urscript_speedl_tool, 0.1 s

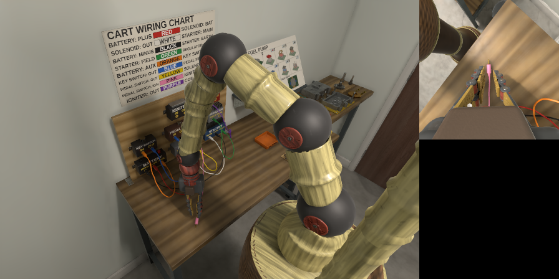R -53 882 567, 7 98 -20, -99 9 12, 21. Camera 1833, 1 65 76, 100 -1 0

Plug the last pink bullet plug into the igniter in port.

speedl(in_tool([-0.030, -0.002, 0.118, -0.02, 0.02, 0.00]), a=5)
rq_move(215)
